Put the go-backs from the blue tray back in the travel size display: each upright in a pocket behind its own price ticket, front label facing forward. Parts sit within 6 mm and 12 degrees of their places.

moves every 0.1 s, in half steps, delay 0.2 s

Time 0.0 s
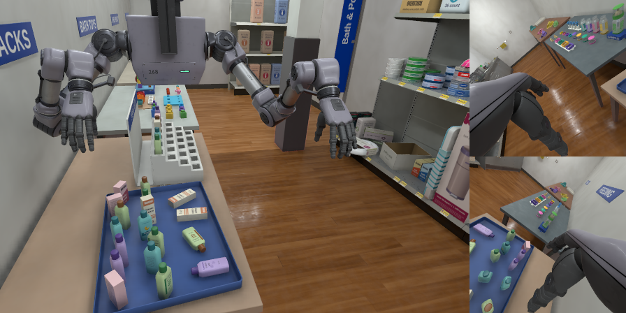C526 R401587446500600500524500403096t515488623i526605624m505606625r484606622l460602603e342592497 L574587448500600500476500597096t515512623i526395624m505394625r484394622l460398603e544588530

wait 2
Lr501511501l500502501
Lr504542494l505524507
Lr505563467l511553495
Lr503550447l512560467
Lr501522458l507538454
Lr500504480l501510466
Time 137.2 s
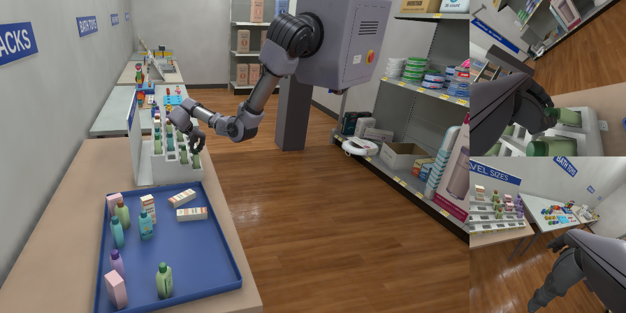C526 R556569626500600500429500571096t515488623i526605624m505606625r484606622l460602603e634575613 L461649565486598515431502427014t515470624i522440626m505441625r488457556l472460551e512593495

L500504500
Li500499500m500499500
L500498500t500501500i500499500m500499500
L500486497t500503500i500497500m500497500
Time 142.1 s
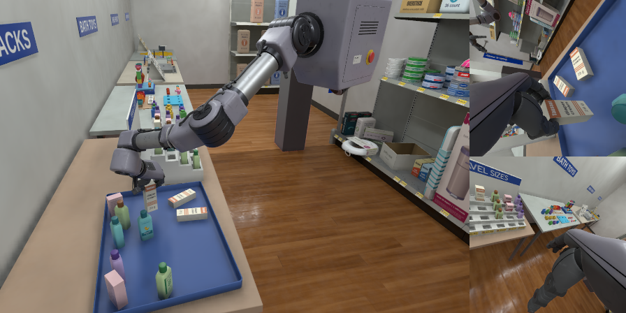C526 R556569626500600500429500571096t515488623i526605624m505606625r484606622l460602603e634575613 L429644482463582543424500436036t515480625i523429626m505429625r489460560l473462555e492563423

L518454606502474501500r500499498l500499498
L518456606502474501500
L515454606502474501500
L511452608502472501500r500498499l500499499
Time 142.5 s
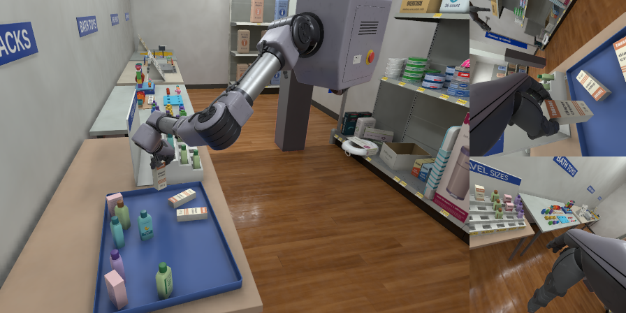C526 R556569626500600500429500571096t515488623i526605624m505606625r484606622l460602603e633575613 L434634505456583535438500422036t515480625i523429626m505429625r488459557l473461553e496566422

L507452610502472501500
L504450612500470500500
L498448616500468500500
L494448618500470500500
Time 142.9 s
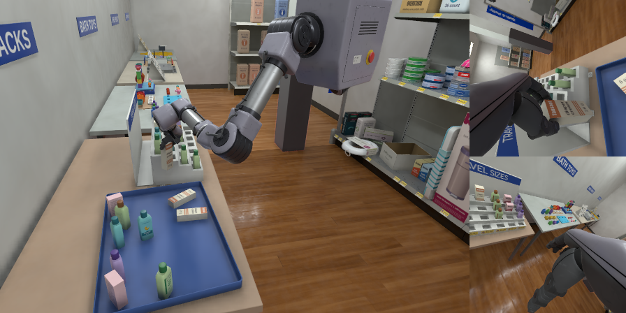C526 R556569626500600500429500571096t515488623i526605624m505606625r484606622l460602603e633575613 L437624528450582526455500411036t515480625i523429626m505429625r488457556l472460551e505584439

L489450612499470502500
L485448614499470502500
L481446616499468502500
L475448611499470502500
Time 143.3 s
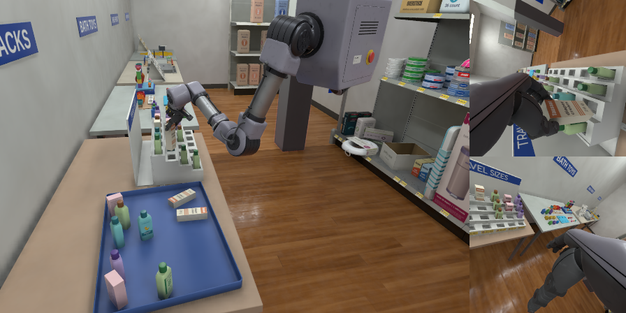C526 R556569626500600500429500571096t515488623i526605624m505606625r484606622l460602603e633575613 L435612553445583514477501403036t515480625i523429626m505429625r488457556l472460551e514596477

L471448613499470502500
L469448612499470502500
L469464609499470502500
L466488609499470502500
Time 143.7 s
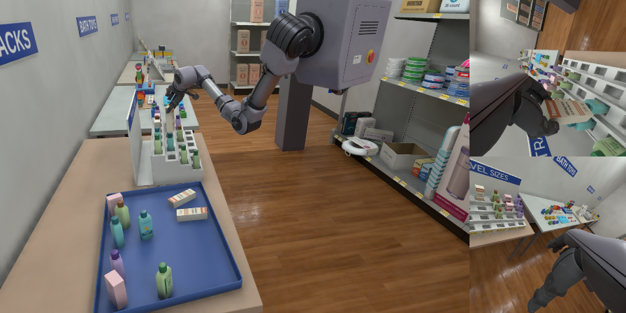C526 R556569626500600500429500571096t515488623i526605624m505606625r484606622l460602603e633575613 L430600578444583500500500400036t515480625i523429626m505429625r488457556l472460551e516588511

L474532585500476503500
L486582549500486503500
L494614521
L496612502
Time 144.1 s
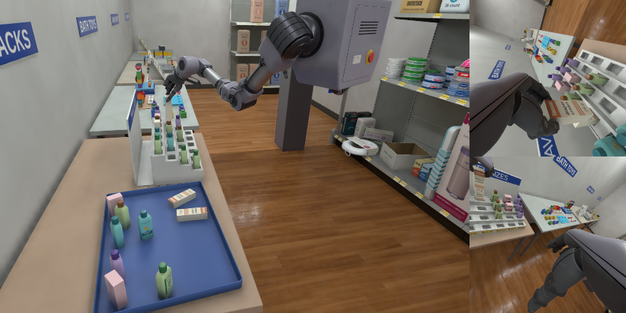C526 R556569627500600500429500571096t515488623i526605624m505606625r484606622l460602603e634575613 L424597600445583488522500402036t515480625i523429626m505429625r488457556l472460551e512572530

L496594495
L498578493
L498552496
hold
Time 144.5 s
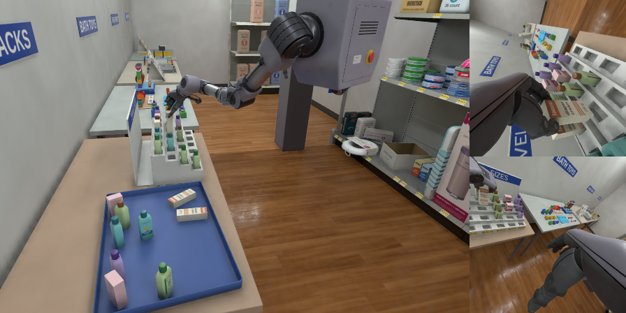C526 R556569626500600500429500571096t515488623i526605624m505606625r484606622l460602603e634575613 L423619603445582486524500403036t515480625i523429626m505429625r488457556l472460551e511572530

L498506499
hold
hold
L497502498500498497500
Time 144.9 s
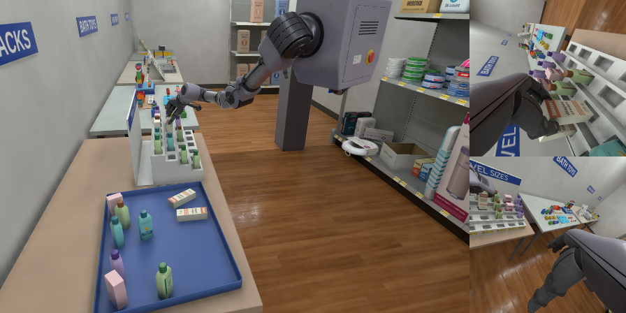C526 R556569626500600500429500571096t515488623i526605624m505606625r484606622l460602603e634575613 L423626603445582487524500403036t515480625i523429626m505429625r488457556l472460551e509571530

L494506495501496496500
L495514496
L498526499
L501538498
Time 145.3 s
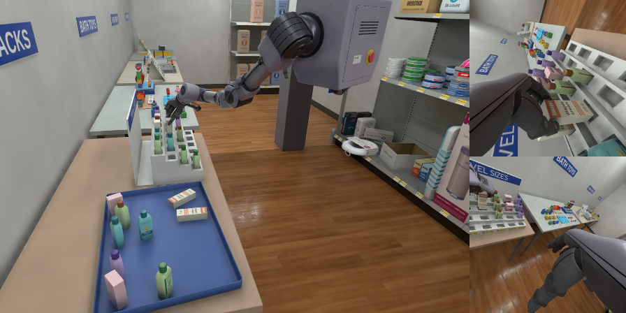C526 R556569626500600500429500571096t515488623i526605624m505606625r484606622l460602603e634575613 L422627602446583486525500403036t515480625i523429626m505429625r488457556l472460551e508571530

L500540500
L500524500
hold
L500500500501500498500
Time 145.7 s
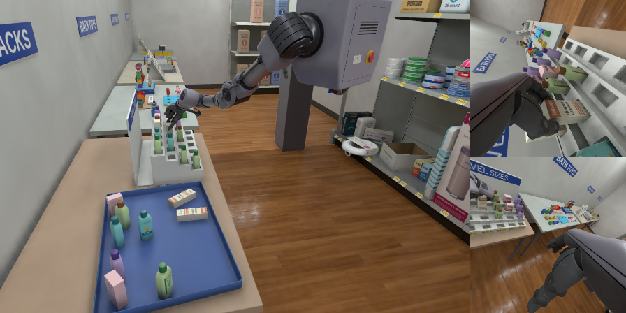C526 R556569626500600500429500571096t515488623i526605624m505606625r484606622l460602603e634575613 L422634602446583486525500403036t515480625i523429626m505429625r488457556l472460551e506568531

hold
hold
L500502500t500491498i500505499m500504499
L500506500t500497500i500502500m500501500
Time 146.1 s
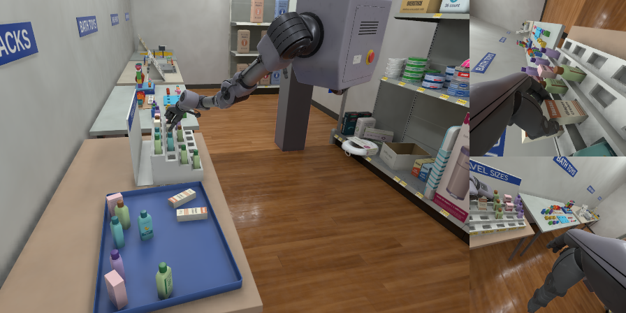C526 R556569626500600500429500571096t515488623i526605624m505606625r484606622l460602603e634575613 L422635602447584486525500403036t515480625i523429626m505429625r488457556l472460551e505568531

L500506500t500501500i500499500m500499500
L500504500
Li500499500m500499500
L500500500t501500500i500499500m500499500
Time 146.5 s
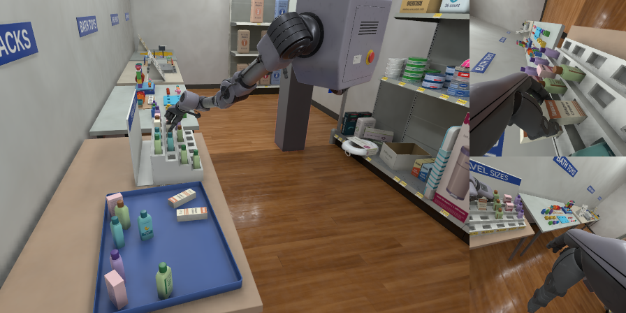C526 R556569626500600500429500571096t515488623i526605624m505606625r484606622l460602603e634575613 L422636602447584486525500403038t514482625i523429626m505428626r488457556l472460551e505567531

L500492500t501502500i500497500m500497500
L500478500t501506500i501493500m500494500r500501503l500501502
L501460496t500505500r500502506l500502505
L502450487500502500500t500502500r500503507l501502506
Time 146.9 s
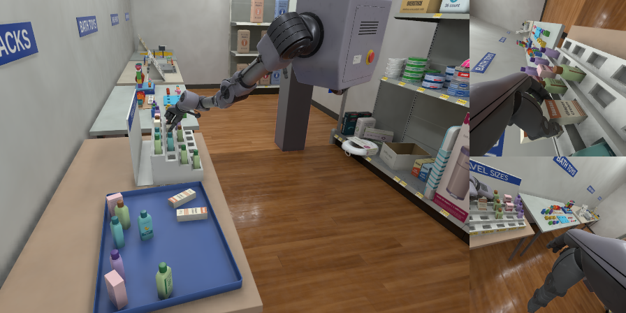C526 R556569626500600500429500571096t515488623i526605624m505606625r484606622l460602603e634575613 L422635602447584486525500403041t515483625i523427626m505426625r488457556l472460551e505567531

L508452466500508497500t500499500r500502506l500501505
L514464441499514494500r500501504l500500503
L523490410499522494500l500500502
L528512386500528493500r500500502
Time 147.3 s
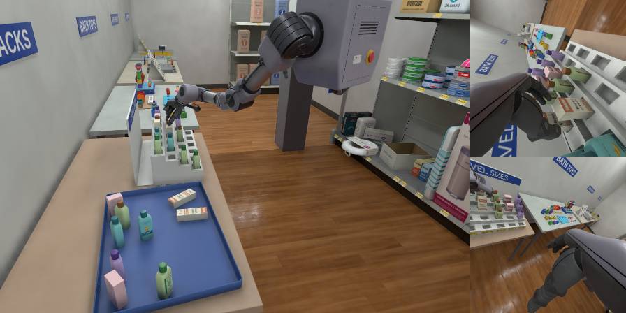C526 R556569626500600500429500571096t515488623i526605624m505606625r484606622l460602603e634575613 L423625599447584488522500403051t515487625i523421626m505421626r489460563l473462557e510575526

L532522374502530491500
L530524373500530490500
L528526372497530490500
L524524371497532490500
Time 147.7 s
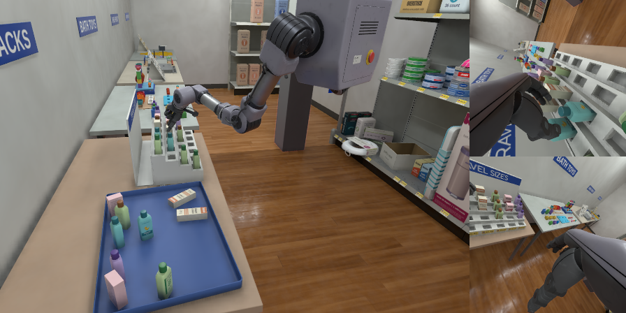C526 R556569626500600500429500571096t515488623i526605624m505606625r484606622l460602603e634574613 L429626576450587499503500400050t515486625i523421626m505421625r489460566l473462559e516590506

L521524368500532490500
L514524371500530490500
L510526370497530490500
L505526366496530489500
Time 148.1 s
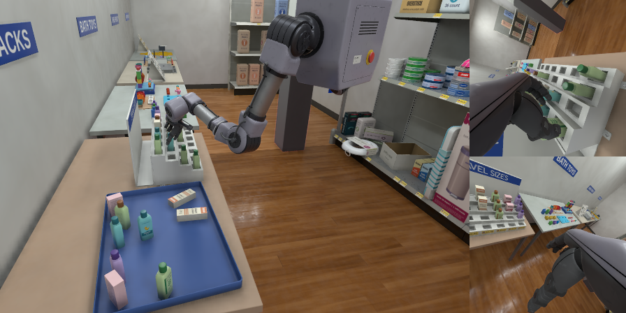C526 R556569626500600500429500571096t515488623i526605624m505606625r484606622l460602603e634574613 L435631548456589509479500402050t515486625i523421626m505421625r489460566l473462559e513596474

L499524364496530489500
L494522368496530492500
L488524366496528492500
L484524364494528491500
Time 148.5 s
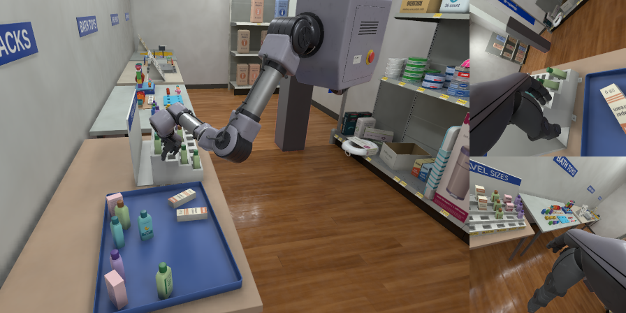C526 R556569626500600500429500571096t515488623i526605624m505606625r484606622l460602603e634574613 L438636521465592516457500410050t515486625i523421626m505421625r489460566l473462559e503584441

L481522368496528492500
L480522370495528494500
L480522373495528494500
L479522374493528492500
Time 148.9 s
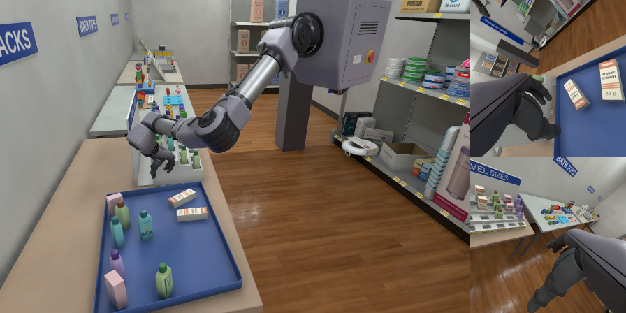C526 R556569626500600500429500571096t515488623i526605624m505606625r484606622l460602603e634574613 L435641492474594520438500422050t515486625i523421626m505421625r489460566l473462559e494567425

L480520383492526494500
L484520398492524497500
L489524427494516498500
L493526455495510496500
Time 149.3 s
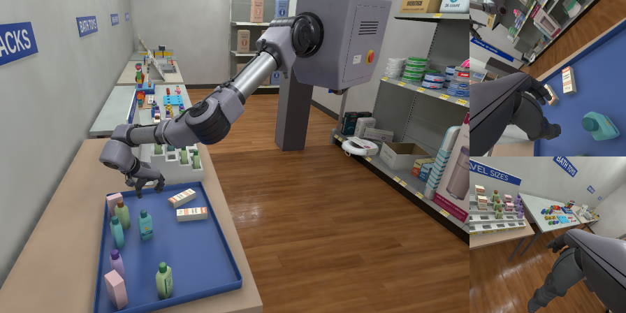C526 R556569626500600500429500571096t515488623i526605624m505606625r484606622l460602603e634575613 L431646465483596521423500437050t515486625i523421626m505421625r489460566l473462559e489563426

L498518479
hold
hold
hold
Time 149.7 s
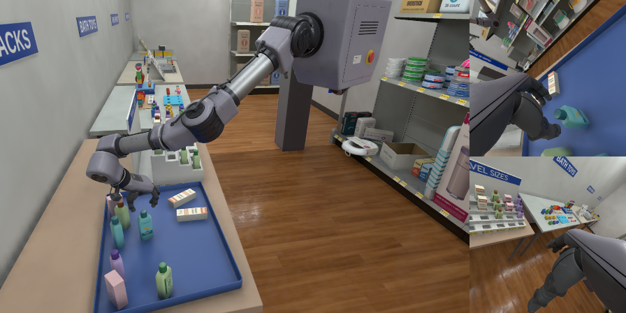C526 R556569626500600500429500571096t515488623i526605624m505606625r484606622l460602603e634575613 L430650454486597521417501444050t515486625i523421626m505421625r489460566l473462559e485566434

hold
hold
L500516500t500496500i500504500m500504500
L500530500t500495500i500505500m500505500
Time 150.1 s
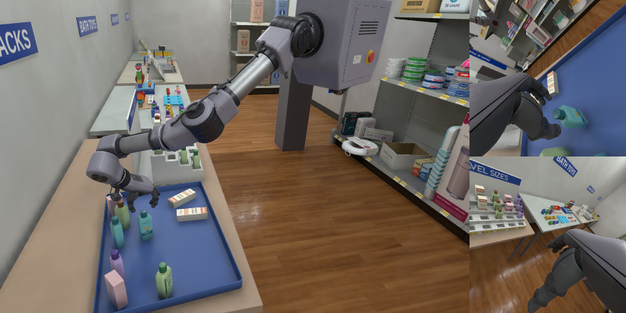C526 R556569626500600500429500571096t515488623i526605624m505606625r484606622l460602603e634575613 L430650453486597520417500444050t515486625i523421626m505421625r489460566l473462559e485566434

L499530502t500495500i499506500m500505500
L500524500t500495500i499506500m500505500
L500514500t500495500i499506500m500505500
Li499506500m500505500
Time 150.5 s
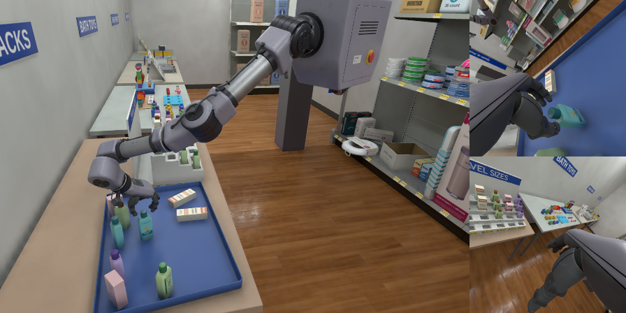C526 R556569626500600500429500571096t515488623i526605624m505606625r484606622l460602603e634575613 L430656453486597520417500444040t515481625i523426626m505426625r489460566l473462559e482568442

Lt500495500i499506500m500505500
Lt500495500i499507500m500505500
Lt500495500i499507500m500505500
Lt500495500i499507500m500506500
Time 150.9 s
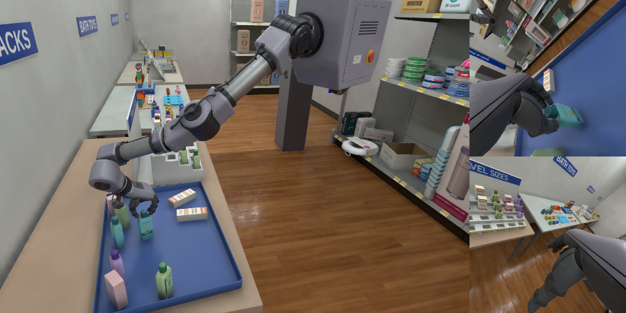C526 R556569626500600500429500571096t515488623i526605624m505606625r484606622l460602603e634575613 L430657453486597520417500444029t515477625i522433626m505432626r489460566l473462559e482569443

Lt499495500i499507500m500506500
Lt500499500i500502499m500506500
Lm500506500
Lm500503499
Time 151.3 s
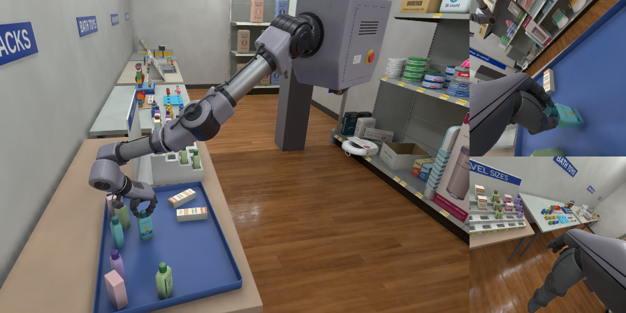C526 R556569626500600500429500571096t515488623i526605624m505606625r484606622l460602603e634575613 L430657453486597520417500444018t515472625i522439627m505439626r489460566l473462559e482569443

Lt500491498i499506499m500501499r500500499
Lt500486497i499508499m500502498r500500497l500500498
Lt500487497
L500498500t501489497m500504498r500500497l500500497
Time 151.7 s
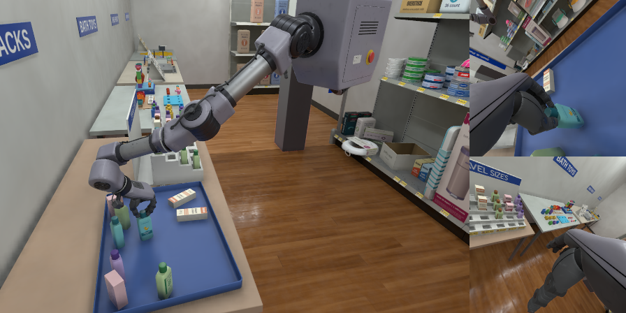C526 R556569626500600500429500571096t515488623i526605624m505606625r484606622l460602603e634575613 L430657453486597520417500444016t515472625i522441626m505442626r489460566l473462559e482569443

L500484500t502489497m500505498r500500497
L498466499r500500497l500500498
L499438502i499508497r500500497l500500498
L499412512500498500500t502488497r500499497l500500498
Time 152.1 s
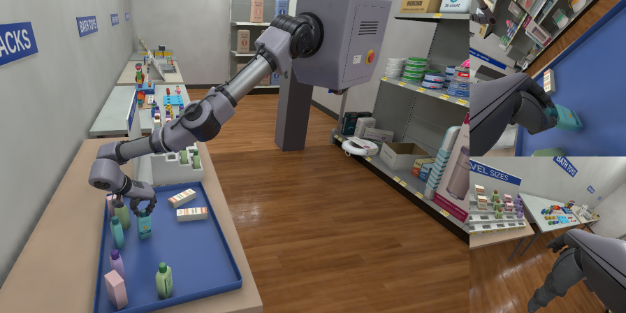C526 R556569626500600500429500571096t515488623i526605624m505606625r484606622l460602603e634575613 L430655453486597520417500444014t514471625i521441627m505441625r489460562l473462556e483568441

L502402537500490500500t502487497l500499498
L507406568501482498500t502486496i499508497m500505497r500499498l500499498
L513428597502474497500r500499498l500499498
L511454616502468497500
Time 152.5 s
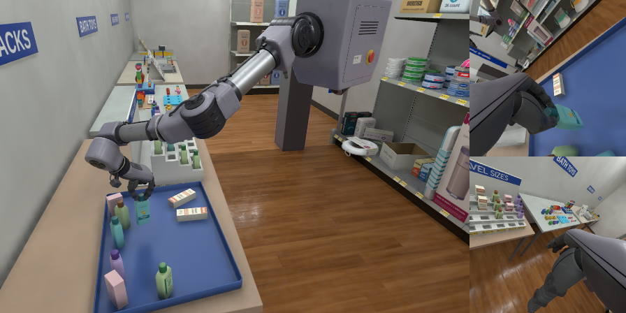C526 R556569626500600500429500571096t515488623i526605624m505606625r484606622l460602603e634574613 L430636459485597518420499439014t514471625i521441626m505442625r488459558l473462553e486552420

L513468627503466500500i499509497r500499499l500499499
L510472630503466500500
L509472629503464500500
L509474629503464500500
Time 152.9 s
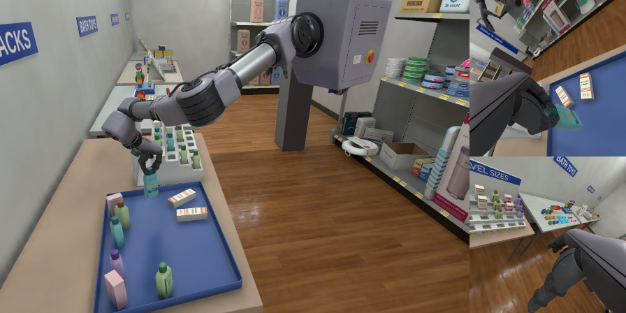C526 R556569626500600500429500571096t515488623i526605624m505606625r484606622l460602603e634575613 L433626484483597514436500423014t514471625i521441626m505442625r488458556l472461552e486552419

L510474630503464500500
L510474630503464500500
L510474624503466500500
L511474626501466498500
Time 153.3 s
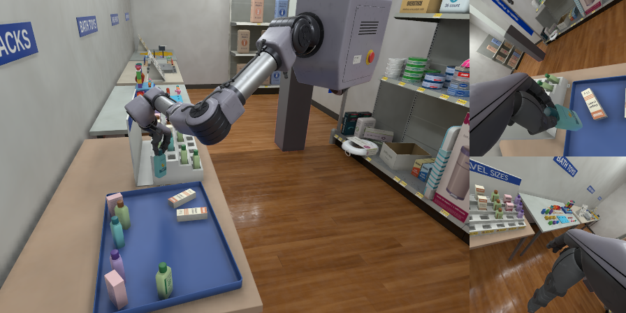C526 R556569626500600500429500571096t515488623i526605624m505606625r484606622l460602603e633575613 L435620511481598510459501409014t514471625i521441626m505442625r488458556l472460551e492572434

L511474626501466498500
L510474627500466500500
L510474627500464500500
L511476623502466501500
